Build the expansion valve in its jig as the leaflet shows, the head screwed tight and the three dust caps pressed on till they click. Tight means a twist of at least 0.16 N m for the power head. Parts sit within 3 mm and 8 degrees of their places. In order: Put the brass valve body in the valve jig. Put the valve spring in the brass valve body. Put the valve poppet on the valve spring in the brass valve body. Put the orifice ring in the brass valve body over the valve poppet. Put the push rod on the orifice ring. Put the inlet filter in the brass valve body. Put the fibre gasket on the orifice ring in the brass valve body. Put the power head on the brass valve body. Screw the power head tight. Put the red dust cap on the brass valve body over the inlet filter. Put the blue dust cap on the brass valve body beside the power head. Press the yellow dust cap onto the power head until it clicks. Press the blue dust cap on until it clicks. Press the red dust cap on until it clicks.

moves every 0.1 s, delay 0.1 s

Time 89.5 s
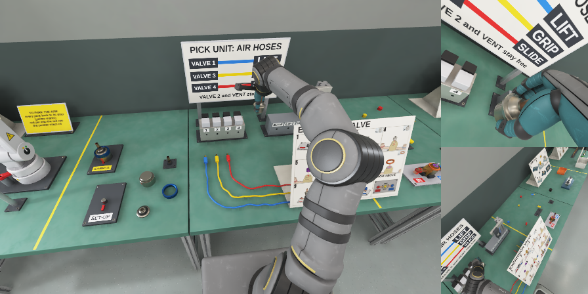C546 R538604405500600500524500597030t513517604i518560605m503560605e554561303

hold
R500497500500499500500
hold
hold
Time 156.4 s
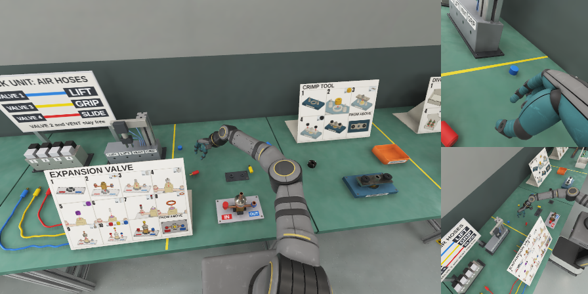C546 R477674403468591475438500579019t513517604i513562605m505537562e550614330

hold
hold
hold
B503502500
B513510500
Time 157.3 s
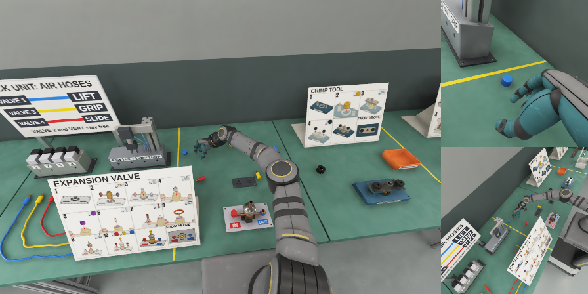C546 R476675404468591475439500579019t513517604i513562605m505537562e548615330

B537528500
B526520500
B513510500
hold
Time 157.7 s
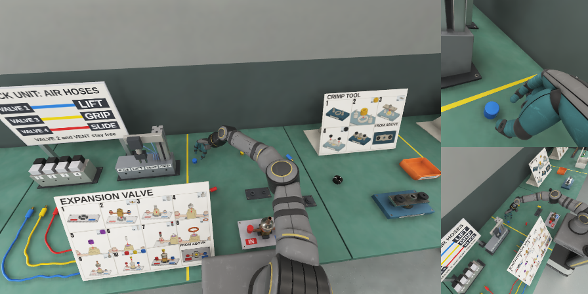C546 R477675404468591475439500579019t513517604i513562605m505537562e549615329

hold
hold
hold
hold
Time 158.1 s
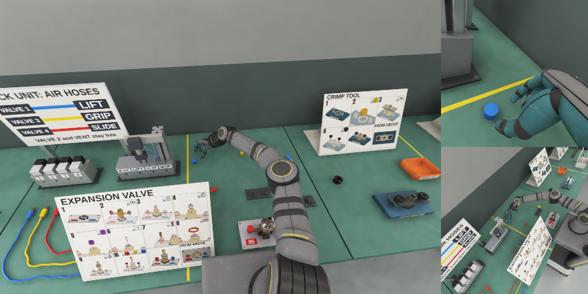C546 R476675404468591475439500579019t513517604i513562605m505537562e548615330

hold
R494500496
R489501492
R486507490
R488514491
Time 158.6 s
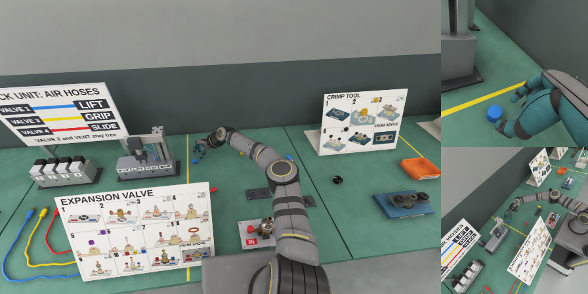C546 R474675403468592475439500579019t513517604i513562605m505537562e548615331

R491518494
R495517497
R498511499
R500506499
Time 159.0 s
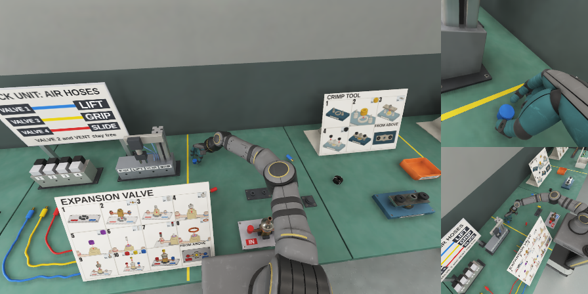C546 R472680401468591475439500579019t513517604i513562605m505537562e546617331

hold
Rt500502500i500498500
Rt500504500i500496500
Ri500496500
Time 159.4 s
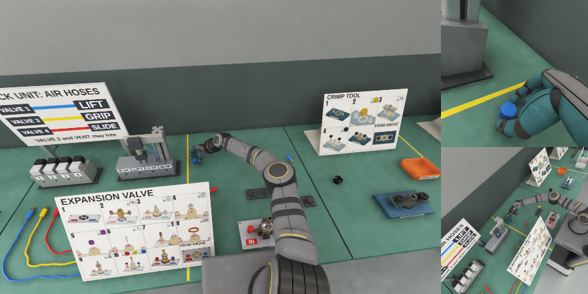C546 R472681401468591475439500579017t513519604i513561605m505537562e547617331

Rt500503500i500496500
Rt500503500i500496500
Ri500496500
Rt500503500i500496500
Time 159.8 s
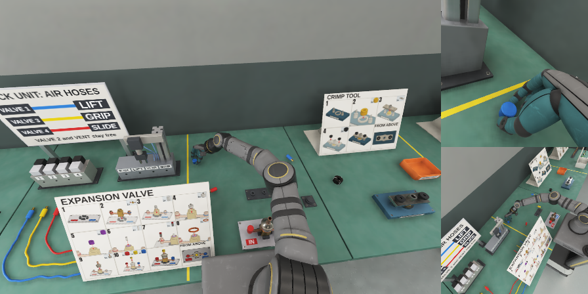C546 R472681401468591475439500579011t513522604i513556605m505537562e547617331

Rt499503500i500495500
Rt499501500i500498500
Rt500505499i501494498m500500498
Rm500500497
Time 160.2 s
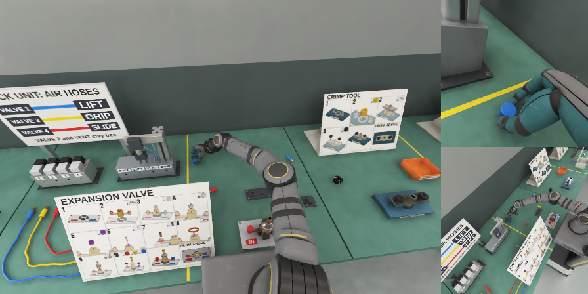C546 R472681401468591475439500579010t513522604i513555606m505537562e547617331

Rt501508498i501493498
Rm500500497
hold
Rm500500497
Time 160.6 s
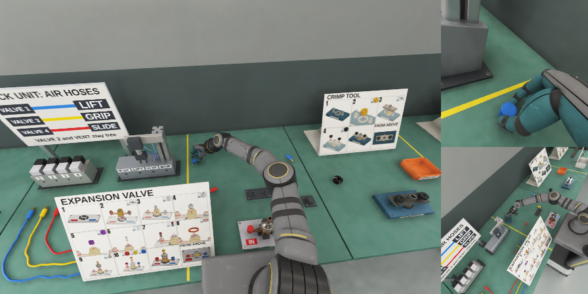C546 R472681401468591475439500579009t513524604i513554605m506537558e547617331

hold
Rt501506499m500500497
R500498500t501504499i500496499m500500499
R500493500
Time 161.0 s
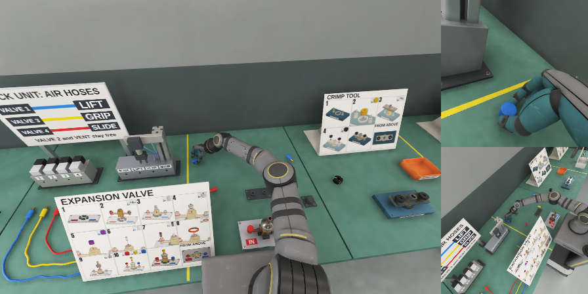C546 R472681401468591475439500579009t513523604i513554605m506537555e547617331

R501486500m500500501
R507479497
R515473492
R530471482500499501500
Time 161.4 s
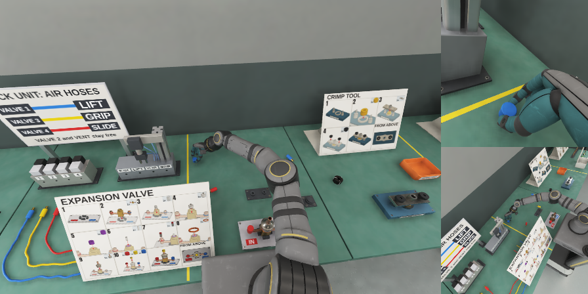C546 R473676400468592475439500579010t513523604i513554605m506537556e549614330

R544472472500498500500
R555476465499497500500e564476476
R561480461499496500500t500505499i501495499m500500501e565479469
R564485459t500506499i501494499e563484464
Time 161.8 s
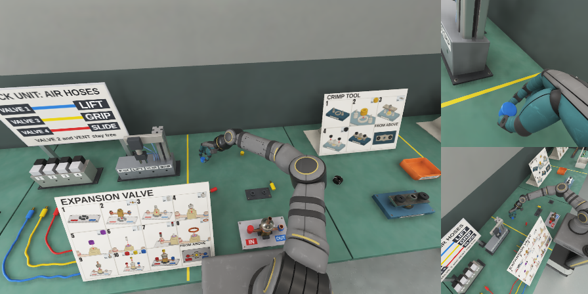C546 R485669393468592475438499578009t513523604i513554605m506537556e562607327

R565488458499496500500i501493499m500500499e559486459
R565490458t500507499i501492498e556490454
R566492458499496500500
R566493458499496500500m500501499
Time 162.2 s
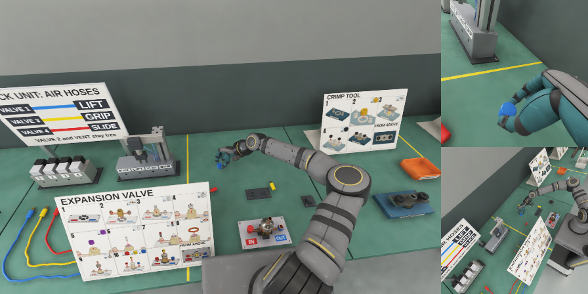C546 R507665379469592474435500576009t513523605i513554605m506537555e584601312

R566494458499496500500
R565495458499496500500
R565496458e533505441
R565497458499496500500
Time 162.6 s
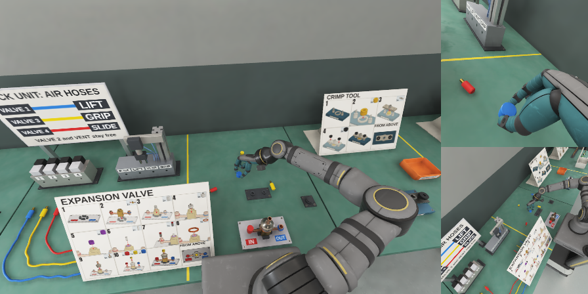C546 R527663366470592473432500574010t513523605i513553605m506538555e597601295

R566498458
R566499459500496500500
R566499459500496500500
R566500459
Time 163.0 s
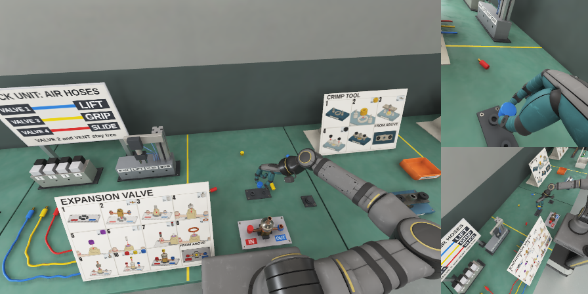C546 R545663355471592472430500572010t513523605i513553605m506538555e602603281

R566501458499496500500e505509450
R565503458
R566504459499496500500
R565505459
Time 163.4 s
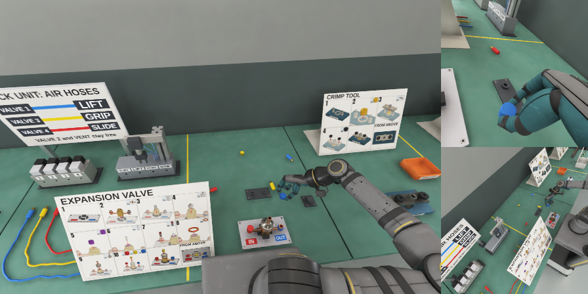C546 R567663341472592471428500569010t513523605i513553605m506538555e604605262

R563507461499497500500
R552508467
R540509475e498507484
R525507485
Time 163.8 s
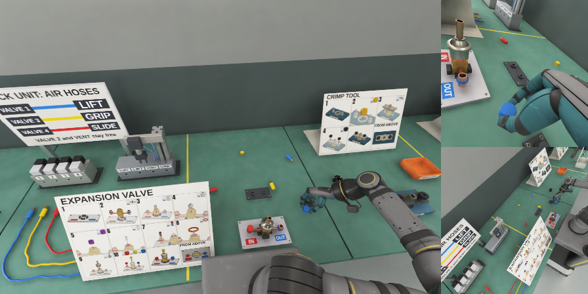C546 R583665331472591471427500568010t513523605i513553605m506538555e603606255

Rt502507499i501495499
R505502497500499500500t501505499i500497499m500499500
Rm500499501
Rm500499502
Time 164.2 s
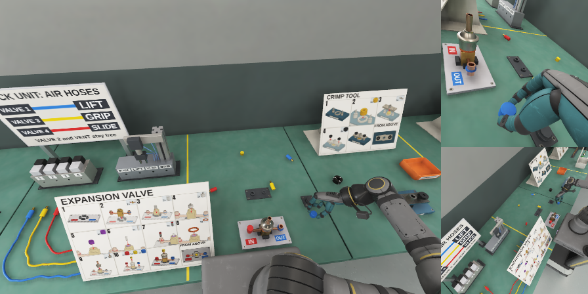C546 R588667328472591470426500567010t513523605i513554605m506537555e603608253

R500500501
hold
hold
R499500502
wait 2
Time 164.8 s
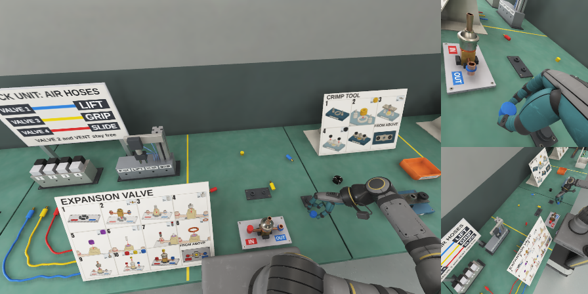C546 R588667329473591470426500567009t513524605i513555605m506537557e603608253

hold
hold
B499504500
B497516500
B494532500
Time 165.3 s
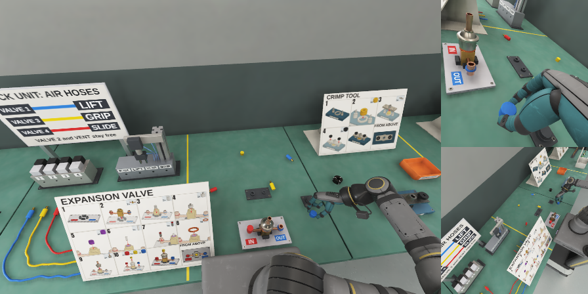C546 R587667329472591470426499567009t513524605i513555605m506537557e601608253

B492545500
B490553500
B490553500
B491547500
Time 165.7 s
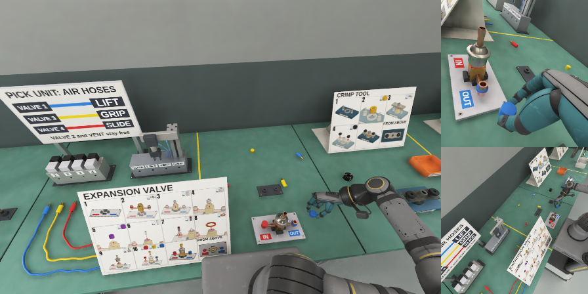C546 R587667329473591470426500567009t513524605i513555605m506537557e601608252

B493534500
B496517500
hold
R503501502
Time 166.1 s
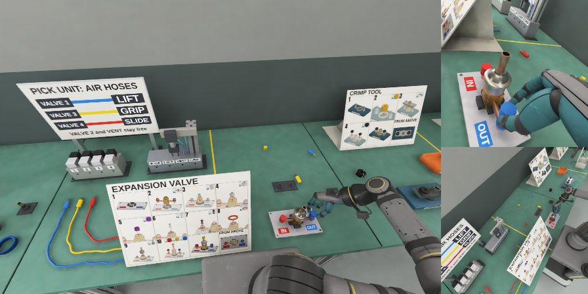C546 R588666329473592470426500567009t513524605i513555605m506537557e605608254

hold
hold
hold
hold
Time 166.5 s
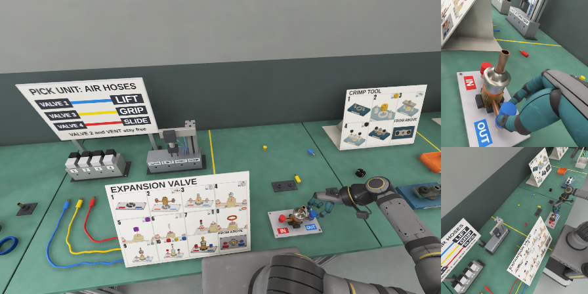C546 R587667329473591470426500567009t513524605i513555605m506537557e603608253

R500502500
R500504500
R500506500
R500508500
R500509501
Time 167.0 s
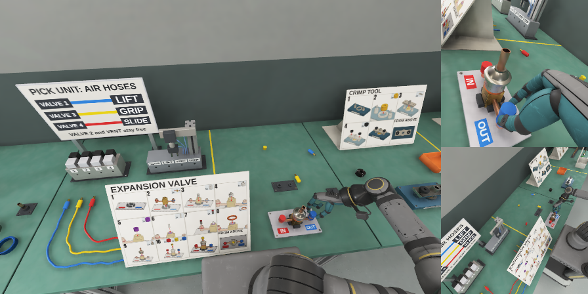C546 R588668329473591470426500567009t513524605i513555605m506537557e603609253

R500510501
hold
hold
hold
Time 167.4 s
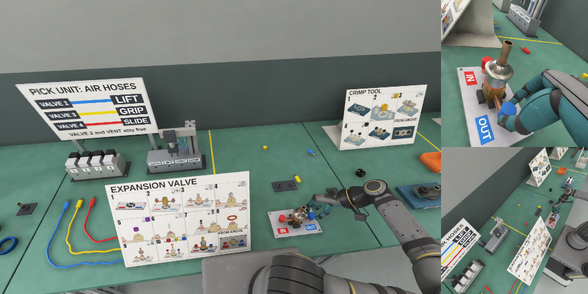C546 R588671329473591470426500567009t513524605i513555605m506537557e604610254

R499501500
hold
hold
hold
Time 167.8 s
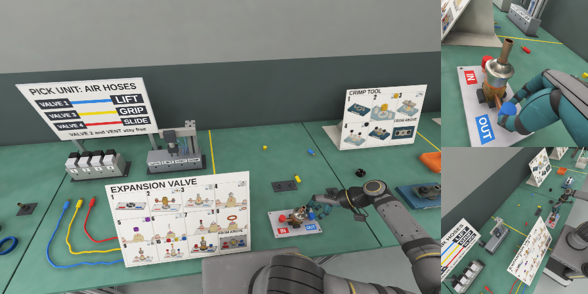C546 R588671329473591470426500567009t513524605i513555605m506537557e604610254

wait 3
R499500500t499504499i501495499
hold
hold
Rt500503499i500496499
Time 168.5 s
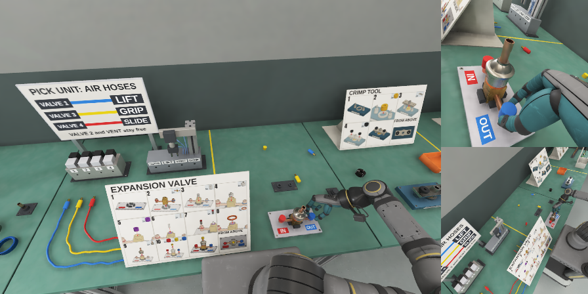C546 R587671328473591470426500567009t512524605i513554605m506537557e603610254

Rt500501500i500499500
Rt501500500i500501500
Rt500499500i500502500
Rt500498500i500502500
Rt500497500i500503500
Rt500495500i500505500m500500501
Rm500500502
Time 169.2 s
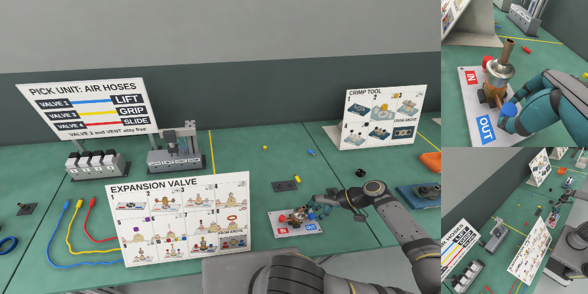C546 R587671328473591470426500567014t512521605i513558606m506537557e603610254

Rm500500504
Rm499500504
R500498501
R500492501m500500502
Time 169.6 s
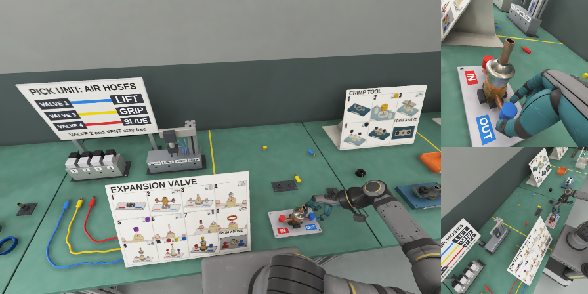C546 R587671328473591470426500567019t512517605i513561606m505536561e603610254

R500485501
R500481500
R500480500
R500486500
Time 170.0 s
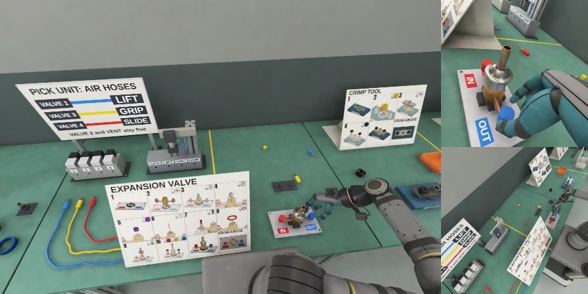C546 R587667328473591470426500567019t512517605i513562606m506536562e603607253

hold
hold
hold
hold
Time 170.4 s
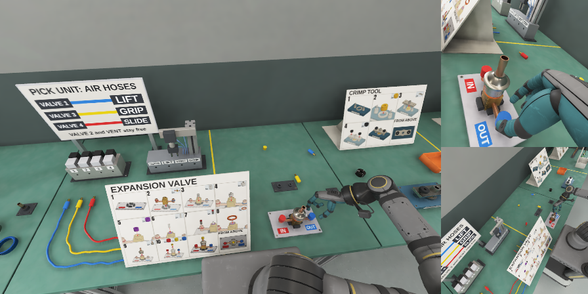C546 R587664328473591470426500567019t512517605i513562606m506536562e603606253

hold
Rt501497501i500504501m499500504
Rt500489501i501513501m499503518
Rt500480500i501520500m498522536
Rt500477498i503519498m498541536
Rt501482498i504515498m499548523
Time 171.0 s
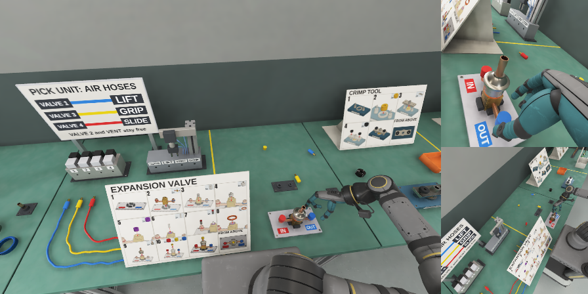C546 R587664328473591470426500567037t512507606i513574607m504540582e603606253

Rm500530507
Ri502504499m501517500
hold
R499500503t500502501i501494501m500496500
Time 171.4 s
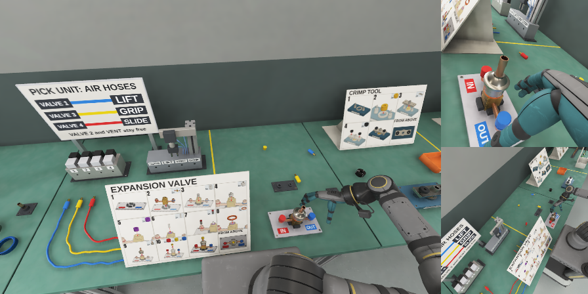C546 R587664328473591470426500567080t513490603i517589604m504587605e603606253

R497500512500502500500t500508501i500488501m500488500
R494500524501505499500t500511501i500485501m500487500e503504514
R490501541501511498500t500512501i500488500m500488500e503502519
R487501555502517497500i500488500m500488500e503500525
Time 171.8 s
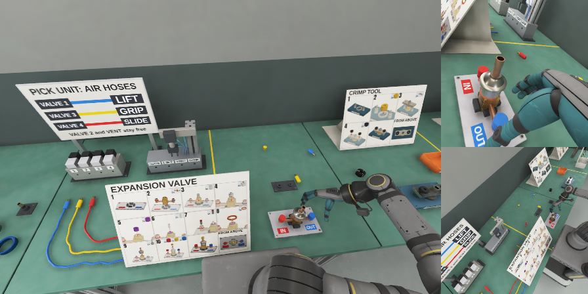C546 R587665331472591471427500568070t513495604i518577605m504578605e603607255

R484501564503521497500t500506499i500489500m500488500e503499532
R483500569503523496500t500503498i500495500m500490500e501494533
R482500571503524496500t500507499i500495500m500495500e499491538
R482501572503524496500t500510500i500496500m500497500e497490540
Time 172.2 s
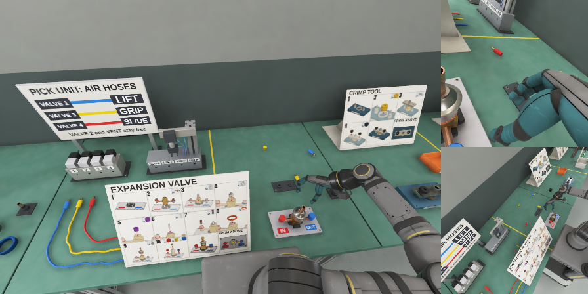C546 R582665351470593479443501582044t513506605i518564605m504562605e604606267

R482501572503525496500t500503500i500499500m500499500e494487544
R482501572503525495500t500504500i500496500m500498500e490483547
R482501572503525495500i500499500m500499500e485480552
R481501572503524495500t500505500m499500500e480481555
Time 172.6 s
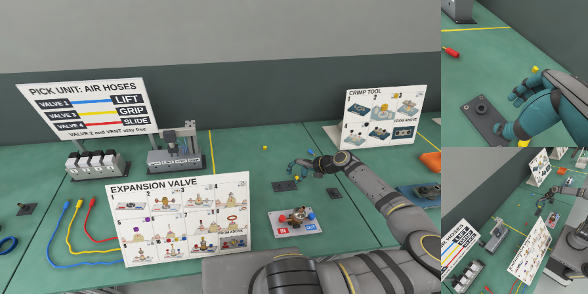C546 R577666373470595488466501594035t513513605i518560605m504560605e602601281

R481502572502524495500t500501500m500501500
R482503572502524495500t500505499i500497499m500499499
R482504573502525494500t499503500i500501500m500501500
R482505572502525494500t500503500i500499500m500499500
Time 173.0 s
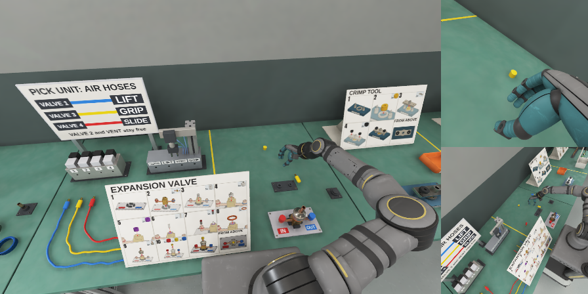C546 R571667395473596496491502600030t513517604i518559605m503560605e593596300

R482508571501524494500t500501500i500502500m500501500
R483512567501522495500i500501500
R486516554501516496500m500501500
R490518538
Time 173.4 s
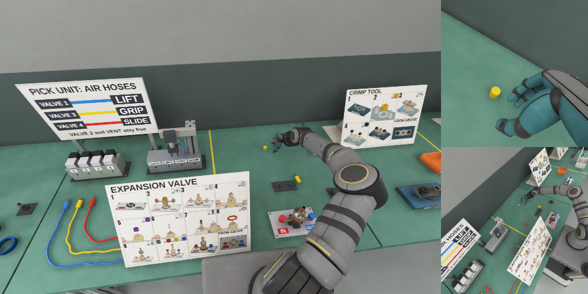C546 R566670416477597502515502599029t513519604i518560605m503561605e577598317

R495514521
hold
R500504503501501499500
R500501501
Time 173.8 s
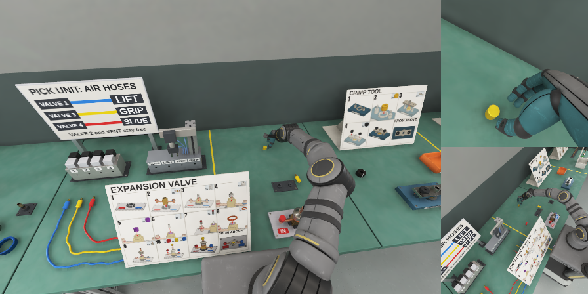C546 R564674423479598504521501598029t513519604i518561605m503561605e572602321

hold
hold
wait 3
R501499500
hold
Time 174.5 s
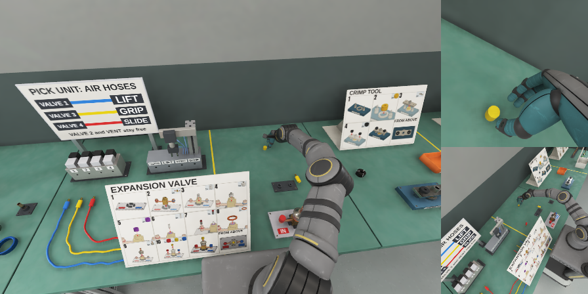C546 R564674423480598504521500598029t513519604i518561605m503561605e572602321

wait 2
R493504501
R487510502
R486516502e494509505
R490519501e496511503
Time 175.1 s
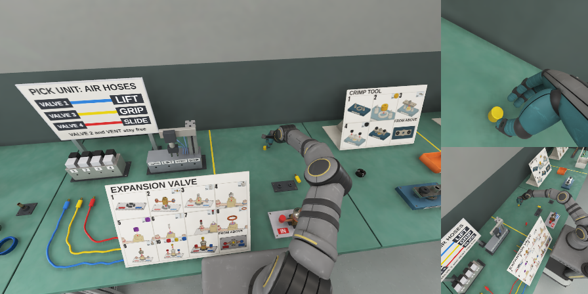C546 R562676424480598504521500598029t513519604i518561605m503561605e571603322

R496515500
hold
hold
Rt500502500i500498500m500498500
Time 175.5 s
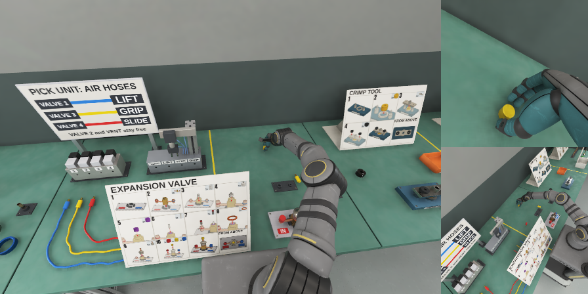C546 R561680424480598504521500598029t513518604i518561605m503561605e570606323

Rt500504500i500495500m500496500
R500500500
Rt500504500i500495500m500496500
Rt500503500i500495500m500496500
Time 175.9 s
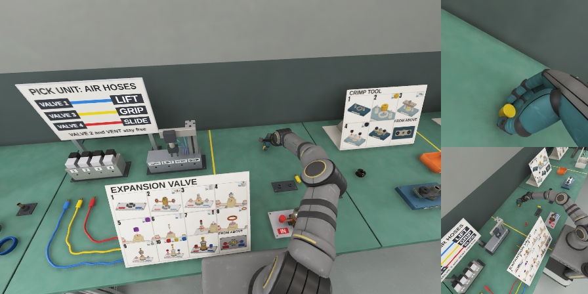C546 R561681424480598504521500598021t513522604i518556605m503557605e570606323

Rt500503500i500495500m500496500
Rt500503500i500495500m500496500
Rt500504500m500496500
Rt500499500i500500499m500496500
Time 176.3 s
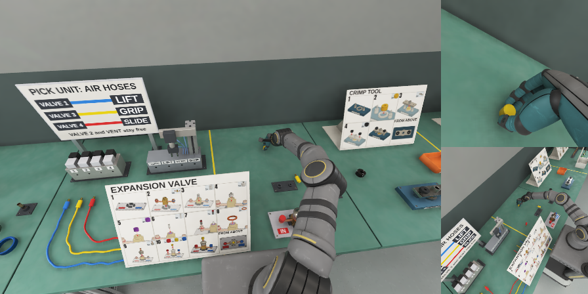C546 R561681424480598504521500598015t513524604i518552606m503553605e570606323

Ri500501499m500496500
Rt500502499i500498499m500501500
Rt501512497i500492498m500499499
Rt501518495i499488497m500497498
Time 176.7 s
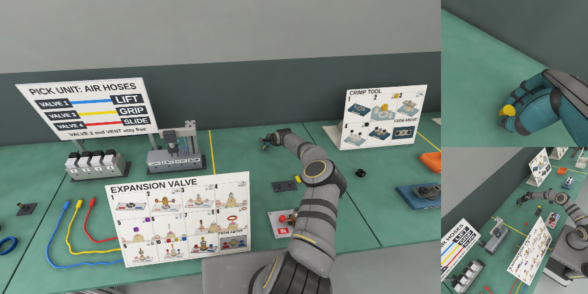C546 R561681424480598504521500598014t513524604i518551605m503551605e570606323

hold
Rm500496498
Rt501514496
Ri500489496
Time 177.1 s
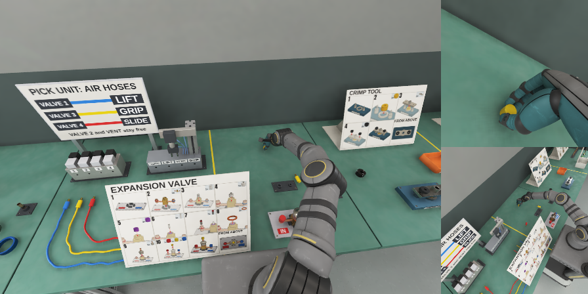C546 R561681424480598504521500598011t513527604i517550605m503550605e570606323

hold
hold
R500493500
R500486500
